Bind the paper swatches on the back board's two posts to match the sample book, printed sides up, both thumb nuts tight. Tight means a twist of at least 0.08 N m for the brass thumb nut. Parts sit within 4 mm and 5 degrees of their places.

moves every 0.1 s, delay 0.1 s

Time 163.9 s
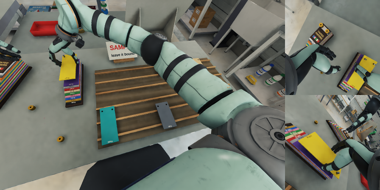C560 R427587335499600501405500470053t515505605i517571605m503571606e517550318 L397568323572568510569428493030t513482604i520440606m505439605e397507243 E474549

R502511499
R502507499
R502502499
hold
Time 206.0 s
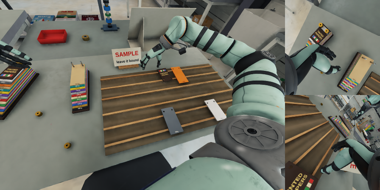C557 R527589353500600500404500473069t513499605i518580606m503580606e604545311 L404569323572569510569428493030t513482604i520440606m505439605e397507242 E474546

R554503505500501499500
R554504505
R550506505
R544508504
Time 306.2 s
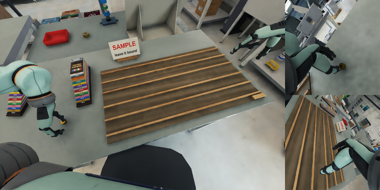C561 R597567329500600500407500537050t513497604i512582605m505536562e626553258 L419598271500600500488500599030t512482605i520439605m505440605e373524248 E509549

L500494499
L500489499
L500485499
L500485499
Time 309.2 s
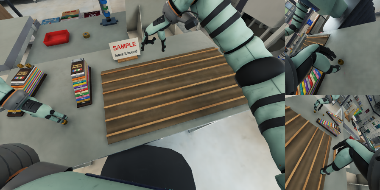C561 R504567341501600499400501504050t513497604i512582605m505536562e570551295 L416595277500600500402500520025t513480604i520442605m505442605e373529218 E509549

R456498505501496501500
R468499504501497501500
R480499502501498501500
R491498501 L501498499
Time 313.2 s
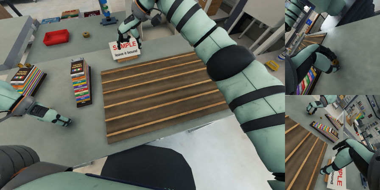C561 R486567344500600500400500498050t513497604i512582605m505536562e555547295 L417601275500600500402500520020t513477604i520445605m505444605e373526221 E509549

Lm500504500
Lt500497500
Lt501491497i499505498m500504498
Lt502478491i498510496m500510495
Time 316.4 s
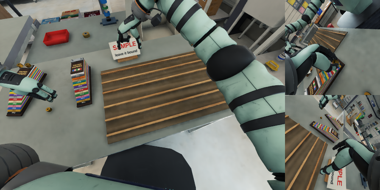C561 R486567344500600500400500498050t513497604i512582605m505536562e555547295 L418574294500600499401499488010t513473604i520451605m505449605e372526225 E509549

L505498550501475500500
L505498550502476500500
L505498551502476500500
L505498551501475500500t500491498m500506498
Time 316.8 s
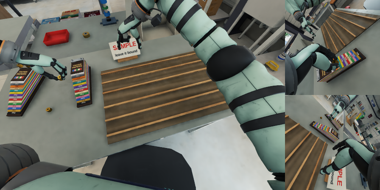C561 R486567344500600500400500498050t513497604i512582605m505536562e555547295 L420574314500600499410499457010t513472604i520451605m505449605e372523237 E509549

L505498551501475500500t500492498i500503499m500505498
L505498550502476500500t500493498
L504501546502478500500t500494498i500502499m500504498
L504503540502481501500t499496499i499501500m500503499
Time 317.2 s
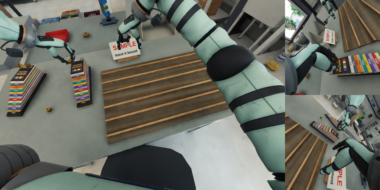C561 R486567344500600500400500498050t513497604i512582605m505536562e555547295 L421574339501600498434499425010t513473604i520451605m505449605e376520256 E509549

L503505528502489501500t499497499i499500500
L502506518t500495499
L501503508i500501499m500503498
L501500501t500495499
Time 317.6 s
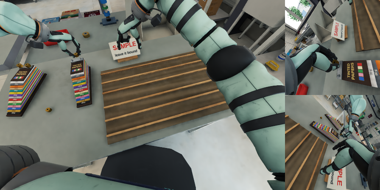C561 R486567343500600500400500498050t513497604i512582605m505536562e555547295 L422577348500600499441500419011t513473604i520450605m505449605e378521263 E509549

hold
Lt500493498i500503499m500505498
Lt500489497i499504499m500506498
Lt500489496m500507497
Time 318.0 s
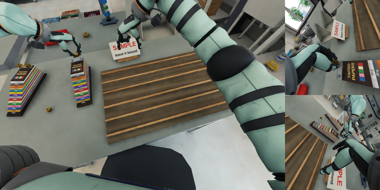C561 R486567343500600500400500498050t513497604i512582605m505536562e555547295 L422577348500600500441500419010t513473604i520451605m505449605e378521264 E509549

Lt500489496i499504499
Lt500494498i500502499m500505498
hold
Lt500493498i500503499
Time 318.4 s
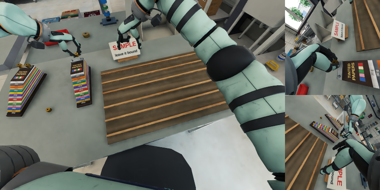C561 R486567343500600500400500498050t513497604i512582605m505536562e555547295 L422577348500600500441500419010t513473604i520451605m505449605e378521264 E509549

Lt500491498m500506498
Lt500490497i499504499
hold
Lt500491497i499503499
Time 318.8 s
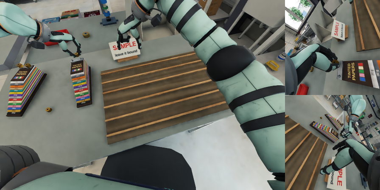C561 R486567343500600500400500498050t513497604i512582605m505536562e555547295 L422577348500600500441500419010t513473604i520451605m505449605e378521264 E509549

Lt500492498i499502500
Lt500493498m500505498
hold
Lt500494498i500502499
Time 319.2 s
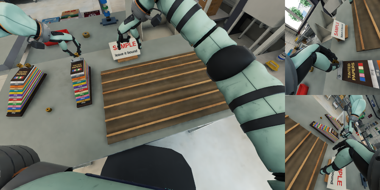C561 R486567343500600500400500498050t513497604i512582605m505536562e555547295 L422577348500600500441500419010t513473604i520451605m505449605e378521264 E509549

Lt500496499i500501499m500504498
Li500501500
Lt500495499i500501500
Lt500493498i500502499
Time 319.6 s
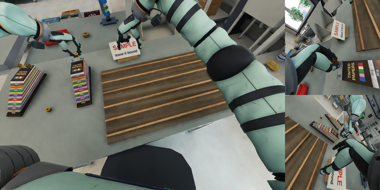C561 R486567343500600500400500498050t513497604i512582605m505536562e555547295 L422577348500600500441500419011t513474604i520450605m505449605e378521264 E509549

Li500502499
hold
Lm500505498
L502499499t500492498e503497504
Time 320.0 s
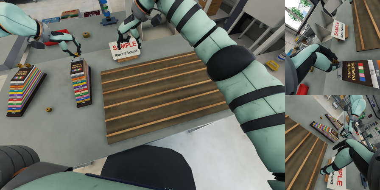C561 R486567343500600500400500498050t513497604i512582605m505536562e555547295 L422577348500600500441500419011t513473604i520451605m505449605e378521264 E509549

L503501499
L504503500
L503504500
L501503499
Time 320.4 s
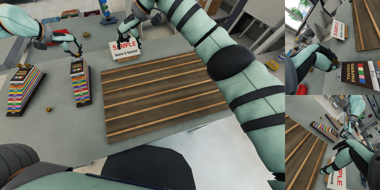C561 R486567343500600500400500498050t513497604i512582605m505536562e555547295 L423579348500600500441500419010t513473604i520451605m506449605e379520265 E509549

L501502498
L501501498t500493498
L501501499t500494498
L501501499
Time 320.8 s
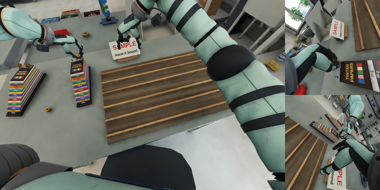C561 R486567343500600500400500498050t513497604i512582605m505536562e555547295 L423580348500600500441500419011t513473604i520451605m506449605e379520265 E509549

L501501499
Lt500492498
L501500499t500491497
Lt500490497i499502499
L501499499t500489497m499505498
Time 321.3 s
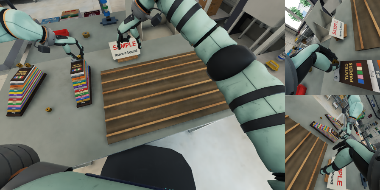C561 R486567343500600500400500498050t513497604i512582605m505536562e555547295 L423581349500600500441500419010t513473604i520451605m506449605e379520265 E509549

Lt501487496i499504499m499507497
Lt501483494i499506498m499509496
hold
L501499499
Lt501485495i499505499m500508497
hold
Lt501486496i499504499m500507497
Lt500488496i499503499m500506497
Lt500491497i499501499m500505498
Lt500492498m500504499
Lt500493499i500501500
Lt500489497i500503499m500505498
Lm500506497
Lt500491497i500502499m500505498
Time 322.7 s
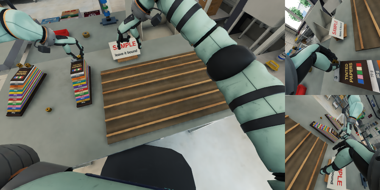C561 R486567343500600500400500498050t513497604i512582605m505536562e555547295 L423581349500600500441500419012t513474604i520451605m504449605e379520265 E509549

Lt500493498i500501500m499504498
Lt500494498
Lt500493498
Lt500492498
Lt500490497
Li499502499m500505498
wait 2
Lt500495499i500501500m500503499
Lt501500500i501500500m499500500
Lt500501500i500499500m500499500
Lt500502500i500498500m500498500
Lt500502500i500497500m500498500
Lt500502500i500497500m500497500
Lt500503500i500497500m500497500
Lt500502500i500495500
Lm501498500
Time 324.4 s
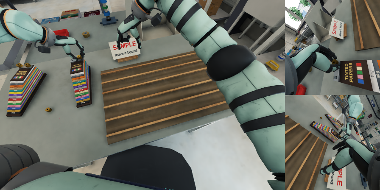C561 R486567343500600500400500498050t513497604i512582605m505536562e555547295 L423581348500600500441500419019t513477604i520447605m504445605e379520265 E509549

hold
hold
hold
hold
hold
Lm500499500
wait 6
L501497499t500495500i500504500m500504500
hold
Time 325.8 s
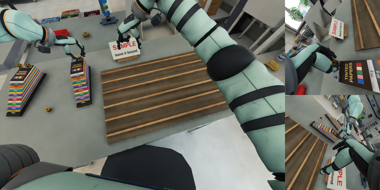C561 R486567343500600500400500498050t513497604i512582605m505536562e555547295 L423581348500600500441500419022t513478604i520443605m505443605e379520265 E509549

L501497498t500495500i500504500m500504500
Lt500499500i499500500m500499500
Lt501490497i499503499m500503499
L501498499500503500500t502479491i498509497m499509496
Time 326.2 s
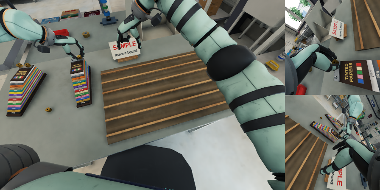C561 R486567343500600500400500498050t513497604i512582605m505536562e555547295 L423581348500600500441500419015t513474605i520447605m505446605e379520265 E509549

L500498499500520501500t504469484i498514494m499514493
L500498500500538501500t503470484i498514494m499515493
L501498500500547500500i498515494m499516493
L501498500500550499500
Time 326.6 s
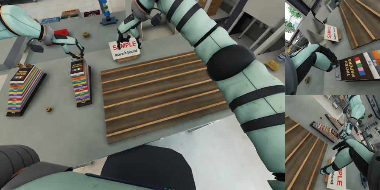C561 R486567343500600500400500498050t513497604i512582605m505536562e555547295 L422581348499600500420499440008t515469603i519449604m505448604e380521269 E509549

L501498500500551499500t500474486i498513495m501514493
L502498500500550500500t498480490i499509497m503513494
L503498500500550501500t495484493i499508497m503510495
L503498499500551501500t494486494i499506498m502509496e541502542
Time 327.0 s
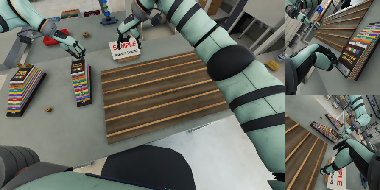C561 R486567343500600500400500498050t513497604i512582605m505536562e555547295 L422581348500600501401500513004t518466602i520451604m503448605e389525283 E509549

L503498499500551501500t493490496i498504499m501508497
L503498499500550501500t493492496i499502499m501506497
L503498499499550501500t494494498i499500500
L503498499500550502500t495494498i500499500m501505498
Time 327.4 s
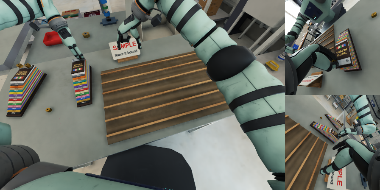C561 R486567343500600500400500498050t513497604i512582605m505536562e555547295 L422581349501600501438500579006t515469603i519452604m505447605e405525297 E509549

L503498498500550502500t497490496i500500499m500508496
L502498497500550501500t498486495i500502499m500510496
L502497497500551501500t499484493i499503499m499511495
L501497497500551501500t500480492i499505499m499512495
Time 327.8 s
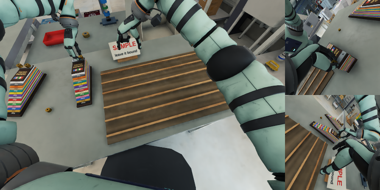C561 R486567343500600500400500498050t513497604i512582605m505536562e554547294 L423581349501600501509499600008t513470603i519452603m506447604e416520302 E509549

L501498497500551501500t500480491m499513494
L501498497500550501500m500514494
L501497497500550501500t499482493
L501497497500550500500t498484494i500503499m500512495
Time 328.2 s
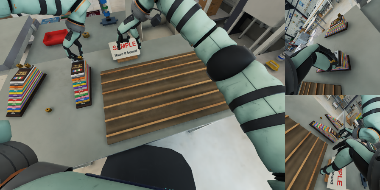C561 R486567343500600500400500498050t513497604i512582605m505536562e554547295 L423581349501600500577500564006t513468603i519454603m505447605e416512299 E509549

L501498498500550500500t498486495i500501500m499510496
L501498498500550500500t497489495i500499500m499509496
L500498498500550500500t497492497i500498501m500508497
L500498498500550500500t497494498i500498501m500507498e466505476
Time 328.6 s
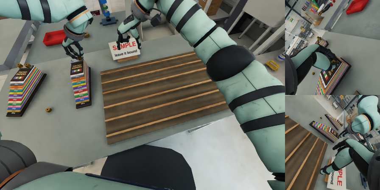C561 R486567343500600500400500498050t513497604i512582605m505536562e554547295 L423581349500600499600500493007t513469604i520453604m505446605e407506291 E509549

L500498498500550499500t497492497i500499500m500509496
L499498498500550499500t498491497
L500498498501550500500t498492497m500508496
L500498499501548500500t498490497i500501500
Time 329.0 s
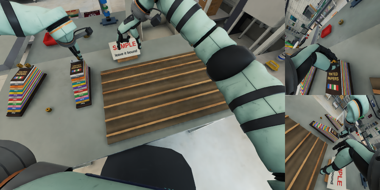C561 R486567343500600500400500498050t513497604i512582605m505536562e554547295 L423581348500600499566499425009t512471604i520452604m506447605e392509279 E509549

L499497499501531499500t499487496i500502500m499509497
L500497499501511499500t499485494i499503499m499509496
Lt499486495i499502499
Lt499493497i500498500m500506497
